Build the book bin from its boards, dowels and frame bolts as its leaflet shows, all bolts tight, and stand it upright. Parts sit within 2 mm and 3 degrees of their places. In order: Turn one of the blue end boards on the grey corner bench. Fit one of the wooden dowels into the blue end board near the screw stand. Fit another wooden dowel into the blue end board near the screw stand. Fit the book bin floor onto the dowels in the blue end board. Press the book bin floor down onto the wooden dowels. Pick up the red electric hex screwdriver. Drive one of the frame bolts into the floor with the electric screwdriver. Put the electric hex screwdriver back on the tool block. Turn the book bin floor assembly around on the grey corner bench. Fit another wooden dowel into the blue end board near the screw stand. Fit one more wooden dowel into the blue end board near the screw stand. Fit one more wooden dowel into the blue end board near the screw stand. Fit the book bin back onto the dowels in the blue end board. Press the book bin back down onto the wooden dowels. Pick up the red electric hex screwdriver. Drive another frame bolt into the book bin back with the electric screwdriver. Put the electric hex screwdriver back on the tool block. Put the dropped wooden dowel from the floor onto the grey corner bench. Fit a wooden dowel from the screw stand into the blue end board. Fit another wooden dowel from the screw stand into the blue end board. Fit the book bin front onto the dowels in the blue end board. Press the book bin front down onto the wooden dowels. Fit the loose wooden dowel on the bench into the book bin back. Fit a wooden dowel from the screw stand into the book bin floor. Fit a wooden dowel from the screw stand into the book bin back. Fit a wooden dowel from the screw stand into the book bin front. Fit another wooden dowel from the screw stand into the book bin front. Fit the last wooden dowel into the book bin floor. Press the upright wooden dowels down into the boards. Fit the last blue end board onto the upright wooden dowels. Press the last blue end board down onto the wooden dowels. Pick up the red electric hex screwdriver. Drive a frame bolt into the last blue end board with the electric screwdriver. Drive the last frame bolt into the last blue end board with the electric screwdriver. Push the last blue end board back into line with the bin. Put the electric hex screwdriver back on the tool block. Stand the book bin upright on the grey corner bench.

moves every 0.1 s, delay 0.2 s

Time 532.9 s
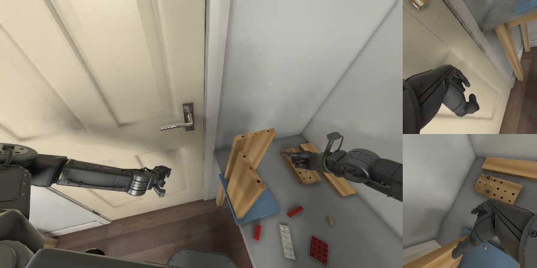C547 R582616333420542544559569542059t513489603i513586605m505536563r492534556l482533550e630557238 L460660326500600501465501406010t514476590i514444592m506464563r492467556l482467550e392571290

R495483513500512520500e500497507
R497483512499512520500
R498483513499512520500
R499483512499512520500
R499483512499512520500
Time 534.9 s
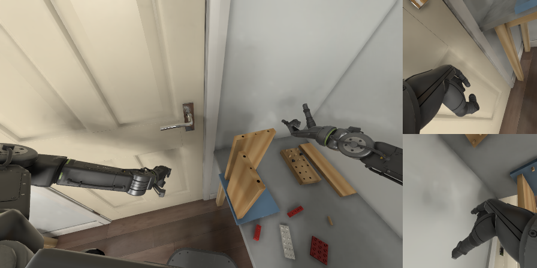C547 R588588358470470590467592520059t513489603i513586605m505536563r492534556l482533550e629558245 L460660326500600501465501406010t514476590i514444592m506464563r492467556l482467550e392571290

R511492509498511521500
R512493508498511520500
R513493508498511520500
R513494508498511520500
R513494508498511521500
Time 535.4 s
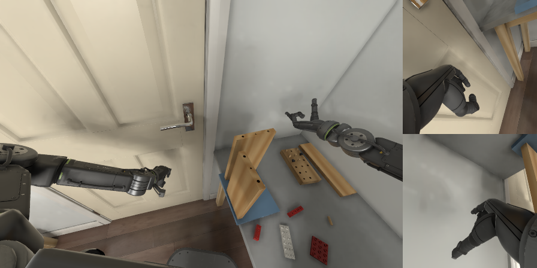C547 R594584362495467594444579525059t513489603i513586605m505536563r492534556l482533550e629558247 L460660326500600501465501406010t514476590i514444592m506464563r492467556l482467550e392571290

R514495507499512521500
R514496507499512520500
R514498506498511520500
R514498506498511520500
R514499505499511520500
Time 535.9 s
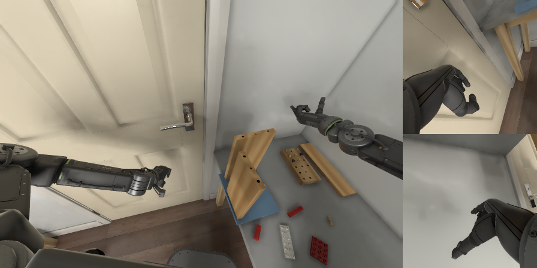C547 R601582366521473594427560534059t513489603i513586605m505536563r492534556l482533550e628559248 L460660325500600501465501406010t514476590i514444592m506464563r492467556l482467550e392571290

R515500505499511520500
R515501505499511521500
R515502504499511521500
R515503504499512520500
R514505503498512520500
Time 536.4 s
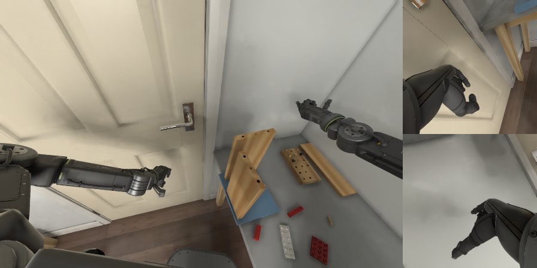C547 R608583369543485589419537545059t513489603i513586605m505536563r492534556l482533550e628560250 L460660325500600501465501406010t514476590i514444592m506464563r492467556l482467550e392571290

R514505503499512520500
R514505502499512520500
R515506501499512520500
R514507501499512520500e498500506
R514508501499512519500e498499506
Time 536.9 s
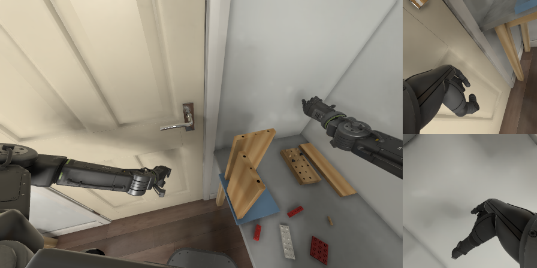C547 R615585371560503580420512559059t513489603i513586605m505536563r492534556l482533550e627561252 L460660325500600501465501406010t514476590i514444592m506464563r492467556l482467550e392571290

R513509500500512519500
R513510499500513519500
R513510499500513519500
R513511498500513519500
R512512498500513519500
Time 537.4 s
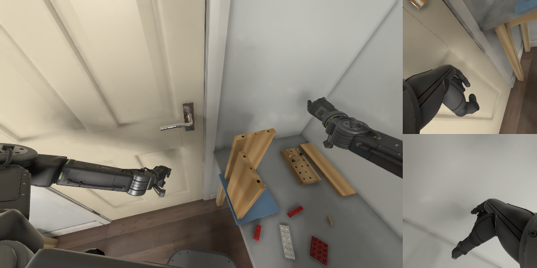C547 R622590371570524568432491573059t513489603i513586605m505536563r492534556l482533550e626562254 L460660325500600501465501406010t514476590i514444592m506464563r492467556l482467550e392571290

R512513497500514519500
R511513497500514519500
R511514496500514518500
R510514495500514518500
R510515494500515518500
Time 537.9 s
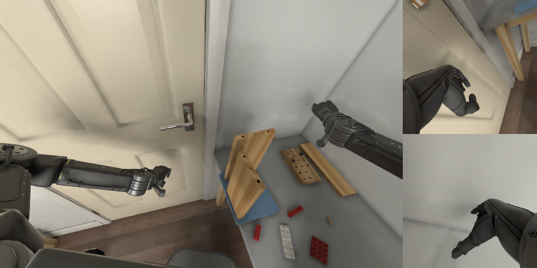C547 R627596370572543555451475584059t513489603i513586605m505536563r492534556l482533550e625564256 L460660325500600501465501406010t514476590i514444592m506464563r492467556l482467550e392571290

R510516494500516517500
R510516494500516517500
R509517493500516517500
R508517492500516517500e497502506
R508517491500516516500
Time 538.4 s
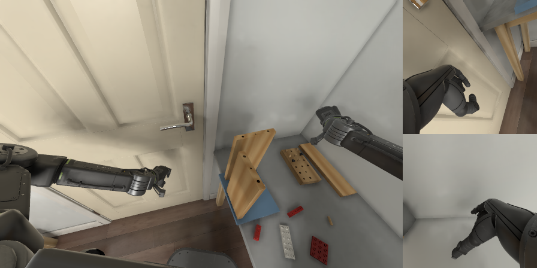C547 R632604368567564537482465592059t513489603i513586605m505536563r492534556l482533550e624566258 L460660325500600501465501406010t514476590i514444592m506464563r492467556l482467550e392571290

R508517491500517515500
R507517490500517514500
R504512493500512510500
hold
hold
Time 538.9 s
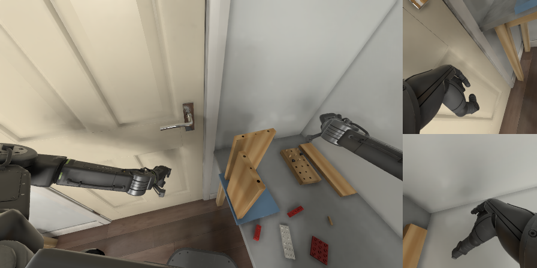C547 R636613364557579522514465592059t513489603i513586605m505536563r492534556l482533550e623567260 L460659325500600501465501406010t514476590i514444592m506464563r492467556l482467550e392571290

hold
hold
R502506495501506505500
R504512492501513509500
R505517488500517512500
R505518487500519513500
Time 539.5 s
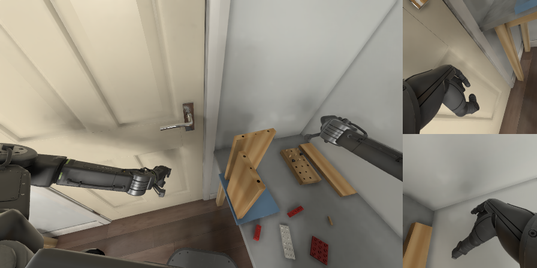C547 R636615363554583518523465591059t513489603i513586605m505536563r492534556l482533550e623568261 L460659325500600501465501406010t514476590i514444592m506464563r492467556l482467550e392571290

R504519486500519513500
R504519486500520512500
R504518485501521511500
R504518485500521511500
R504518484500521510500e495505507
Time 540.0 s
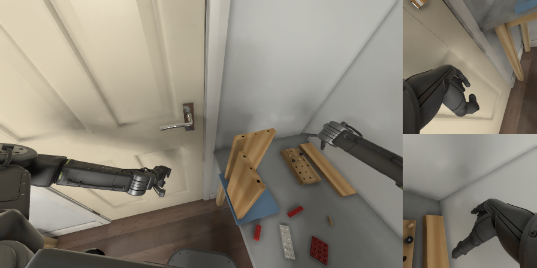C547 R638623357540591505553472580059t513489603i513586605m505536563r492534556l482533550e621571262 L460659325500600501465501406010t514476590i514444592m506464563r492467556l482467550e392571290

R503518483500521509500e495504507
R503517482500522508500
R502516481500522507500
R502516481500523506500
R502515480499523505500
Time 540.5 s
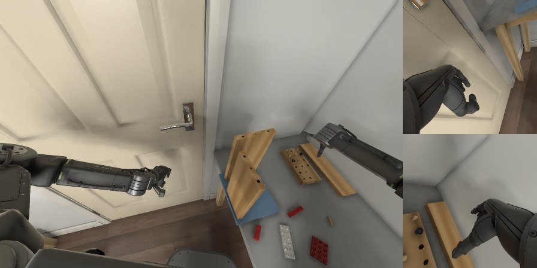C547 R640632350526596495579482559059t513489603i513586605m505536563r492534556l482533550e619574264 L460659325500600501465501406010t514476590i514444592m506464563r492467556l482467550e392571289

R503514480499523504500e494503508
R503513480500521503500e497491511
R503508486500515502500e498488510
hold
hold
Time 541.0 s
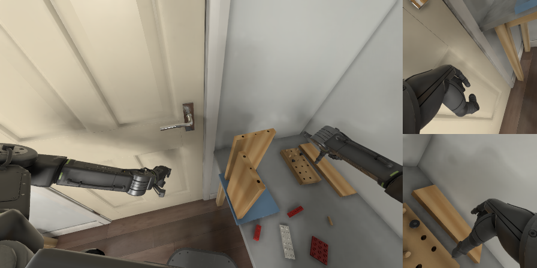C547 R641639341515598488595489529059t513489603i513586605m505536563r492534556l482533550e617575267 L460660325500600501465501406010t514476590i514444592m506464563r492467556l482467550e392571290

R500499498
hold
R502501500
R512515505500500501500
R522529509499500502500
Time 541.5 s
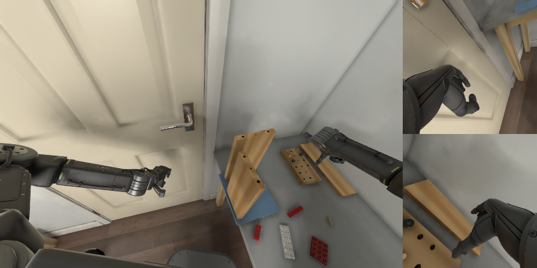C547 R641640340513598487597490522059t513489603i513586605m505536563r492534556l482533550e617573268 L460660325500600501465501406010t514476590i514444592m506464563r492467556l482467550e392571290

R522535509499500502500
R516532506
R508523502
R503515500
R500510499
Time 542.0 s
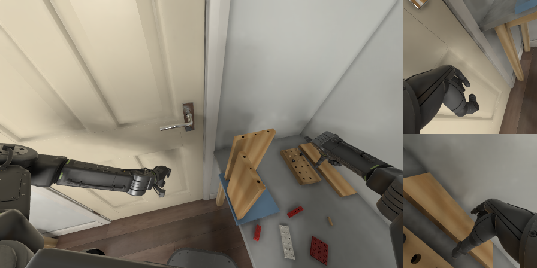C547 R648652343511598485597493522059t513489603i513586605m505536563r492534556l482533550e611579274 L460660325500600501465501406010t514476590i514444592m506464563r492467556l482467550e392571289

R500508499
hold
R499503499
hold
R499500499i501503499
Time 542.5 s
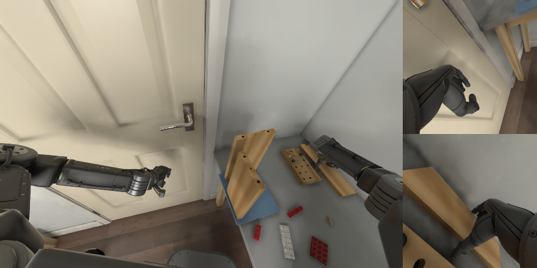C547 R649656343511598486597492522060t513489603i512587604m505536563r492534556l482533550e608582276 L460660325500600501465501406010t514476590i514444592m506464563r492467556l482467550e392571289

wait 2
R498499499t500502501i500499500
R497499498t500504501
R496500498t500505501
R495500498t500505501i500496501
R494500498t500516503i500484503m500500498r500500498l500501499
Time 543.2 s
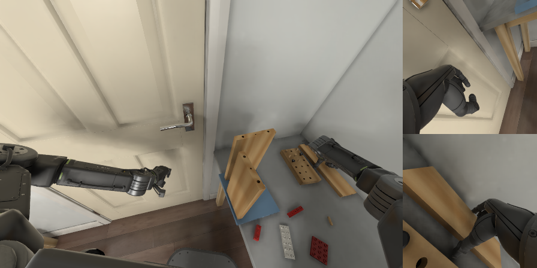C547 R649657343511598486597492522059t513490604i513588604m505536563r492534556l482533550e608582276 L460660325500600501465501406010t514476590i514444592m506464563r492467556l482467550e392571289

R494499497t500529502i501470502m500500497r500500497l500500498
Rt501538500i502464499
Ri502465499m501500497r500500497l501500498
R499499499500500501500t501533499i502468499l501500498
R500496500t501530499i502470499m500500497r500500498
